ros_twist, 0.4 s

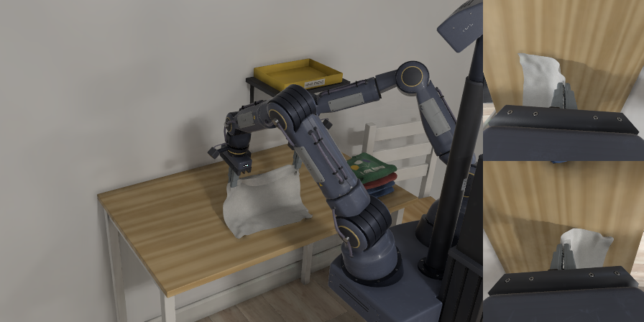R 528 56 134, 18 0 -98, -98 0 -18, 2. L 527 306 135, 18 0 -98, 98 1 18, 2. Base. Camera -737 1049 985, 75 -46 -47, -51 -86 2

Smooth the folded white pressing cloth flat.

right_twist: {linear: {x: 0.106, y: 0.001, z: -0.074}, angular: {x: 0.00, y: 0.02, z: 0.00}}
right_gripper: {position: 0.000}
left_twist: {linear: {x: 0.106, y: 0.001, z: -0.072}, angular: {x: 0.00, y: 0.02, z: -0.01}}
left_gripper: {position: 0.000}
cmd_vel: {linear: {x: 0.000, y: 0.000}, angular: {z: 0.000}}
